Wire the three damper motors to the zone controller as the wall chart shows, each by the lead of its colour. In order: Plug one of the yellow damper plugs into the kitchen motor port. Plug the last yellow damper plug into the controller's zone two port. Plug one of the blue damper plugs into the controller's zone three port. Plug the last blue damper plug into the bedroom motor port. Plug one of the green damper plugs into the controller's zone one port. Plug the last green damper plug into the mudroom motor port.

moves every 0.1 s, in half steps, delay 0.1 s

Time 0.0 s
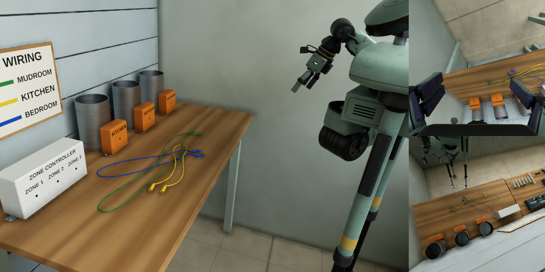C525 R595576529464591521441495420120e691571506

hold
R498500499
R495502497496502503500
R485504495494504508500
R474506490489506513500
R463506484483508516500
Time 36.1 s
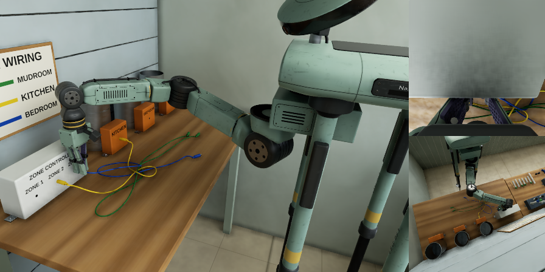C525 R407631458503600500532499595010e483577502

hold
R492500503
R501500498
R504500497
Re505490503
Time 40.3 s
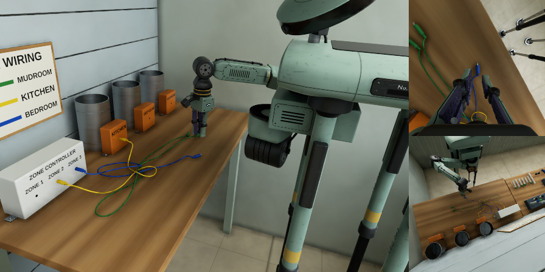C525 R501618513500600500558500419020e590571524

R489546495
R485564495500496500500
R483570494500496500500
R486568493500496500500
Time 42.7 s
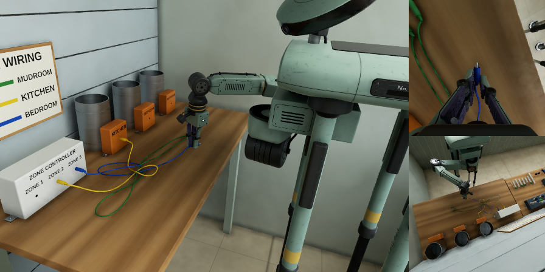C525 R495630515492599510569512429010e587578528

R463462576561436521500e536500482
R462476573566430510500
R462484573565428498500
R462492570558428486500e510498494
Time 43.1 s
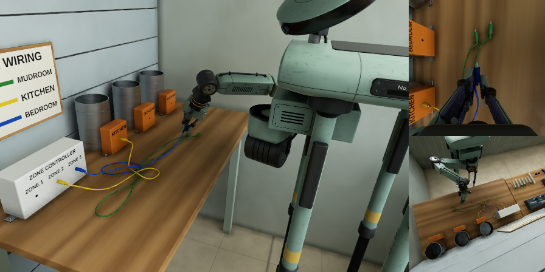C525 R486622533468584544590541488010e594578524

R462498570552426472500e497482496
R462502568536426457500e478470505
R461506568521426448500e454466513
R461510563504428442500
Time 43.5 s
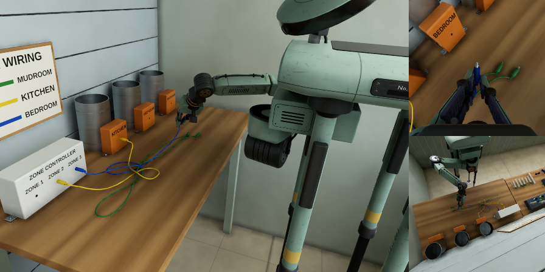C525 R479622545464580548590517539010e592575524

R459512562489426439500
R457516561475428441500
R454520562466430446500
R449522560465442457500
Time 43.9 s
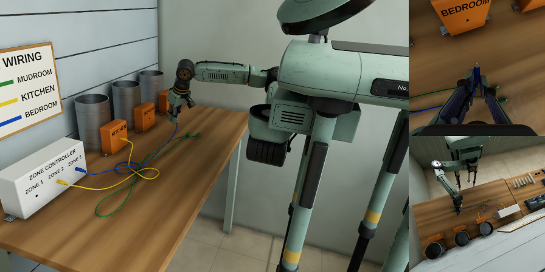C525 R470625558482596523559492580010e574571530

R445524558469456467500
R446524547479472479500
R452524535491486491500
R470516521501496498500
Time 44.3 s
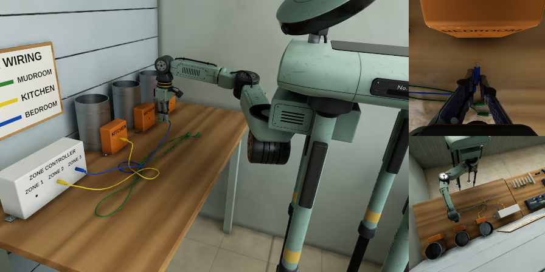C525 R458630569500600499533501595010e540578534

Re486498498
hold
hold
hold
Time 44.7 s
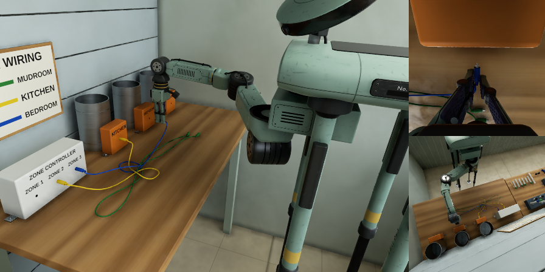C525 R456631570500600500532500595010e539578534

hold
hold
R501500503
hold
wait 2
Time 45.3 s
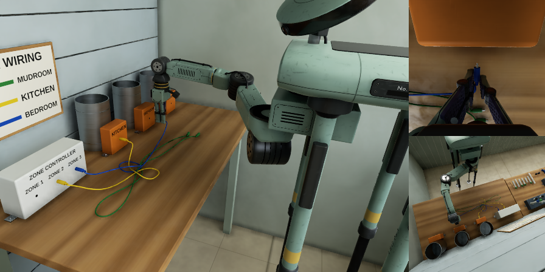C525 R456631571500600500533500595010e539578534

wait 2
R489500504
R479500506
R476502508
R479502507
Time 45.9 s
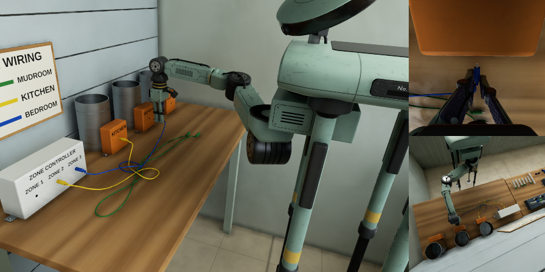C525 R454631572500600500532500595010e536579534

R481500507
R484498506
R487498505
R487500505
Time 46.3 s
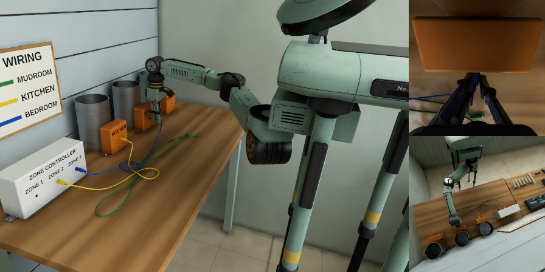C525 R450631573500600500532500595010e531580533

R487500505
R487500505
R484500506
R484502506
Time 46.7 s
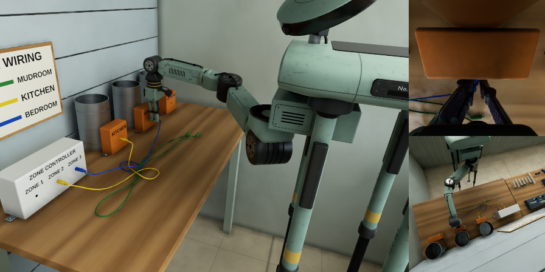C525 R448631574501600499533500595010e527580532

R485502504
hold
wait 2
R488502503
R485502504
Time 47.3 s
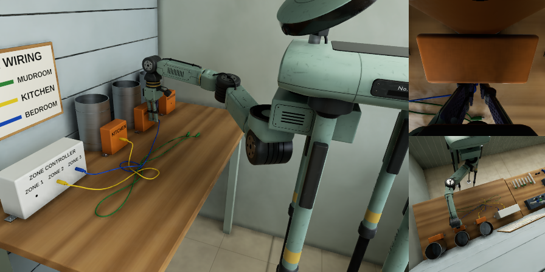C525 R447631574501600500533500595010e525580531

hold
hold
R495500502
R502500501
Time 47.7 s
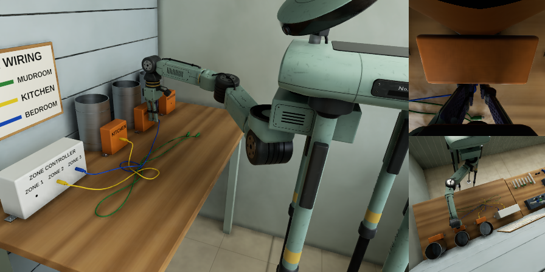C525 R447631574502600499532500595010e525580531

R504500500
hold
hold
R500498500
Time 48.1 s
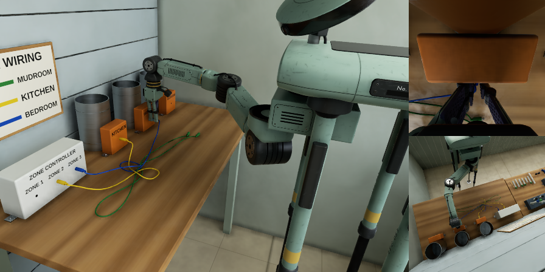C525 R447631574500600500532500595010e527580532

R500498500500500500510
hold
R499500502
hold
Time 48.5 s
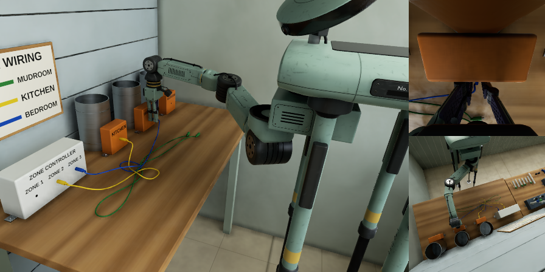C525 R448631574500600500533500595020e527580532

R500498500e501492498
R506482496e507484499
R513462495500502500500e514476498
R531450491505508504500
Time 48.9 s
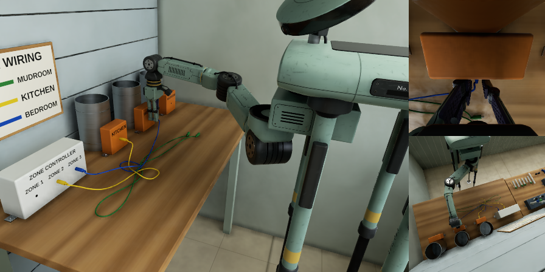C525 R449627574500600500533500594020e528577532

R545450489513518511500
R555454487524540523500
R555460487528560534500
R553470488524570538500e630466488
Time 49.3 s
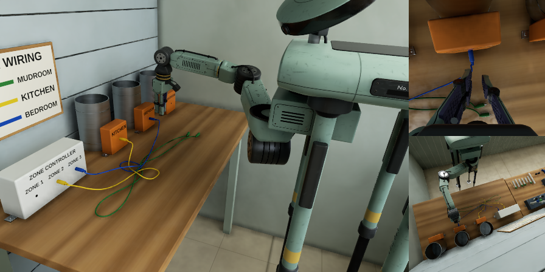C525 R458619572490599514552493585020e544572533

R550476489514576536500e604484486
R548484488498578528500e567510495
R550488489481580520500e542510496
R554494489468578507500e512498497
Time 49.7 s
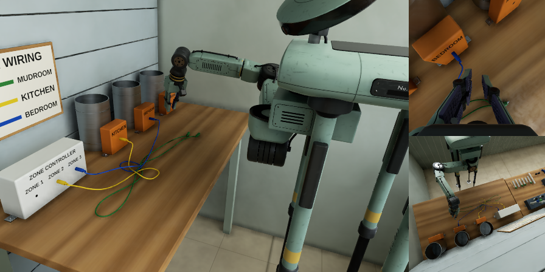C525 R470614569481594528592507538020e569569531

R558498486459574493500e495490497
R562508483456566485500e489492499
R563518484460556483500e493500501
R553522486473534487500e511510501
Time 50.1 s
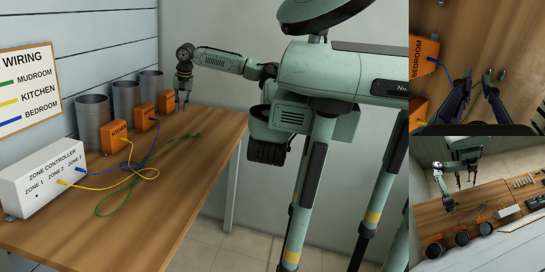C525 R481614566495599509600506494020e568568530

R543524490487514494500e522510500
R526518493
R508506497498500499500
hold
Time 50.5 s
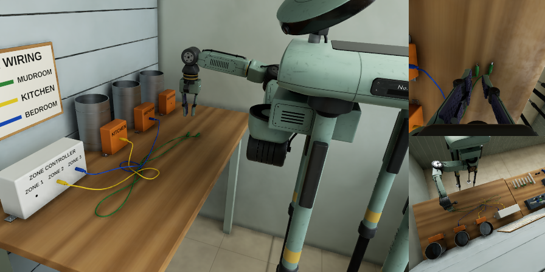C525 R488618564499600500598501483020e572569530

hold
R497522496500500500516
R495546493
R491566491
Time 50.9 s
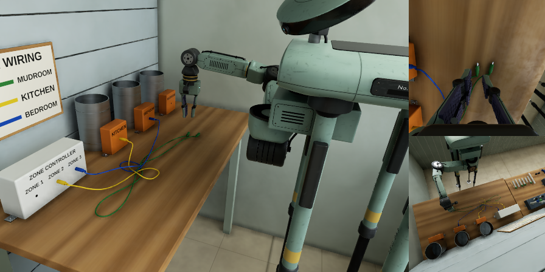C525 R488621563500600500598500483024e572570531

R490572489e498528508
R490568489
R493558492
R495544496
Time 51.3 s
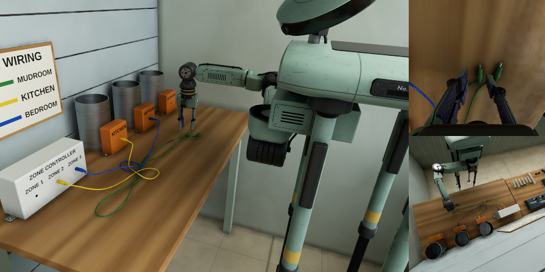C525 R486637561500600500598500482036e572578533

R499534497500500500500
R501520498
R500512500
hold
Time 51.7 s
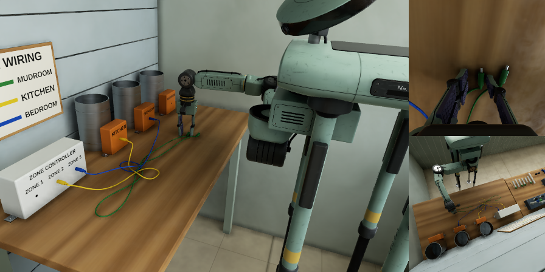C525 R486642561500600500598500483036e572581533

hold
R506502492500500500481
R512502484500500500464
R510502485
Re505496498
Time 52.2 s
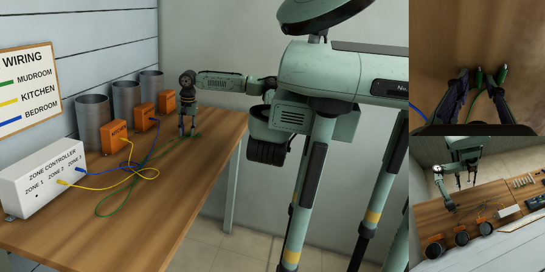C525 R487642560500600500598500482031e573581533

hold
hold
hold
hold
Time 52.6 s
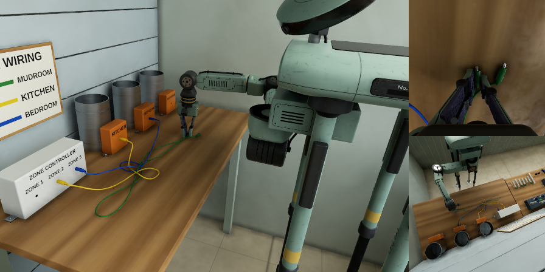C525 R487642559500600500598500482011e574580533

hold
hold
hold
R495474491
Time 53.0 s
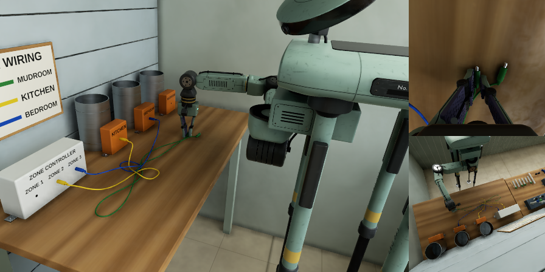C525 R487642559500600500598500482010e574580533

R488448474502500501500
R474434443514496509500e509456486
R459438416527492518500e520452481
R451448399537486529500e533460478
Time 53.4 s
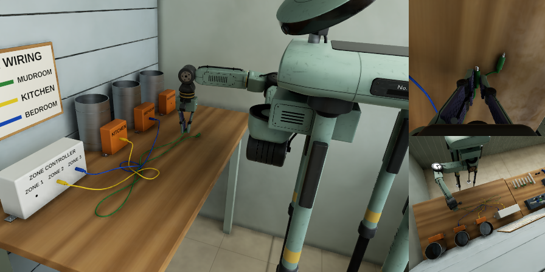C525 R484633553497600504599503483010e574575531

R445460393544480537500e534472481
R443470388543474541500e525482485
R440474384537468538500e504490495
R439480382525464527500e475494506
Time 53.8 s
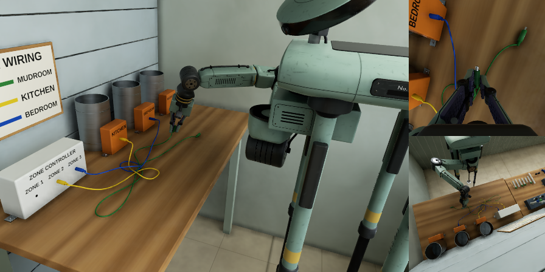C525 R472624528468589533594533505010e580567527

R441484383514462513500e446498516
R438488379507458503500e418520527
R439492382505456498500
R439496382504456497500
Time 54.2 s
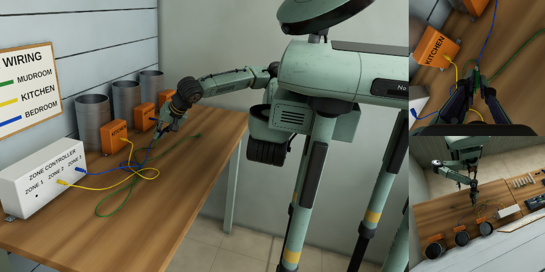C525 R461621506452582532587539531010e569568530

R439496382504456497500e396488503
R436496380505454498500e392484494
R436500380505452498500e390490489
R436502385507456499500e380522491
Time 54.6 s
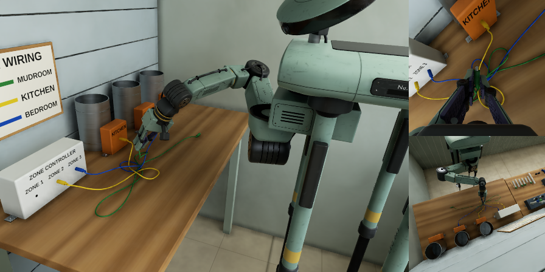C525 R448620480446582518573535559010e547566531

R436504385507456499500e373532483
R432508383505458494500e373518468
R432508387504462487500e376500449
R431510389503466470500e366494428
